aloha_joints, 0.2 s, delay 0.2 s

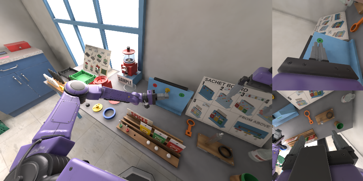R joints 156 52 48 97 82 126 -164, 451 -300 345, 0 0 -100, -46 -89 0, 94. L joints 96 32 56 91 -125 50 105, 571 -42 174, 27 -95 15, -4 -16 -99, 5. Torso joints 691. Base. Camera 129 25 608, 69 22 -69, 30 -95 0
[1.671, 0.559, 0.982, 1.588, -2.177, 0.869, 1.831, 0.05, 2.717, 0.908, 0.838, 1.690, 1.433, 2.205, -2.856, 1.00, 0.691, 0.000, 0.000, 0.000]

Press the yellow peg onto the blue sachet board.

[1.675, 0.534, 0.974, 1.553, -2.181, 0.882, 1.849, 0.00, 2.716, 0.906, 0.837, 1.686, 1.433, 2.205, -2.859, 1.00, 0.691, 0.000, 0.000, 0.000]
